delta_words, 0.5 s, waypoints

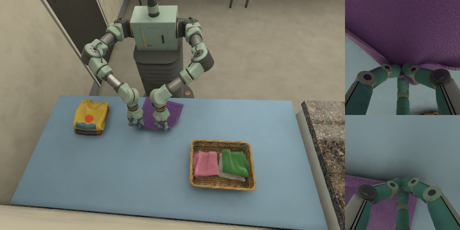R -276 989 498, -2 97 -24, -83 13 55, 0, tips 0 -7 147, 5 1 147, -9 6 148. L -125 988 486, -2 97 -24, 47 22 85, 4, tips 0 8 146, 5 -7 146, -12 -6 145. Base. Camera 1835, -6 87 49, 100 7 0

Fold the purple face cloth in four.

R left 1 down 4 near 11 tipaway 0 open 52t500532476i461479459m542476457 L left 1 down 4 near 11 ccw 1 open 35t500469477i467524464m535519469 B500500500
